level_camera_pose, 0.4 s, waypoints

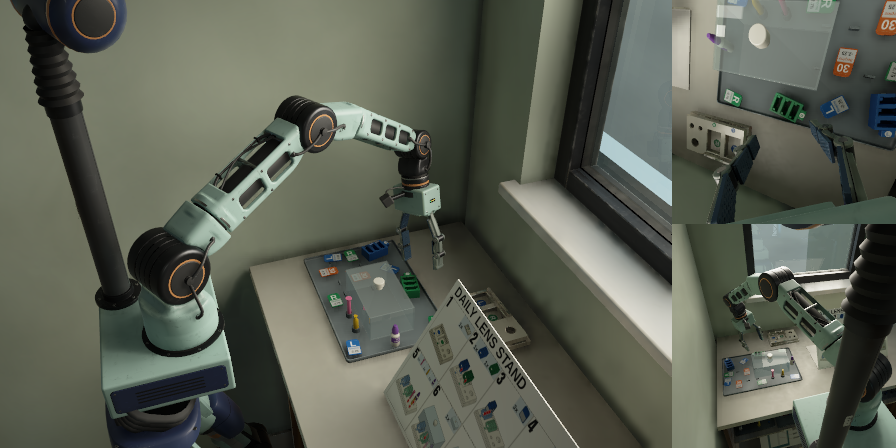R 164 1026 1307, 8 96 -25, -68 24 69, 87. Base. Camera 1110, -2 58 82, 100 4 0
R541757577508596475432524569087 B500500500

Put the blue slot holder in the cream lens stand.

R534757584506598480402509518068
